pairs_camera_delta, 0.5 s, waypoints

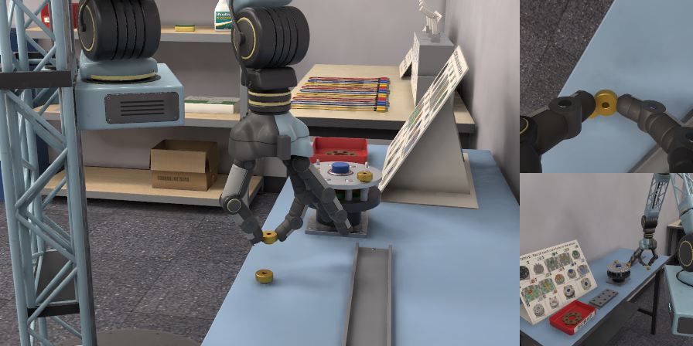R 14 81 991, 0 96 28, 95 -9 31, 18, tips 0 -22 175, 30 107 170, 0 19 177, -30 108 170. Camera 426, 0 -96 -28

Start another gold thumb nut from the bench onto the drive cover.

position x=+17 y=-90 z=+20 rotation rx=+0.0 ry=-9.9 rz=-2.8 grip=-15 thumb thumb_x=+0 thumb_y=+8 thumb_z=-2 index index_x=+0 index_y=-10 index_z=+5 middle middle_x=+0 middle_y=-12 middle_z=-4 ring ring_x=+0 ring_y=-7 ring_z=+3
